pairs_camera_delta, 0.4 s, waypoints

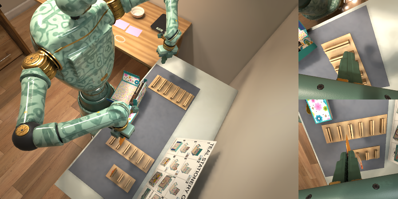R -123 159 828, -6 52 85, 87 45 -21, 3. L 87 -234 1129, -16 50 85, 92 -23 31, 0. Base. Camera 1875, 7 -46 -89

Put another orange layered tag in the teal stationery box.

R: position x=+2 y=-88 z=+40 rotation rx=-2.1 ry=-0.4 rz=-3.0 grip=-3 | L: position x=+0 y=+2 z=+3 rotation rx=+0.6 ry=-8.8 rz=-14.1 | base forward=+0 left=+0 turn_left=+0.0
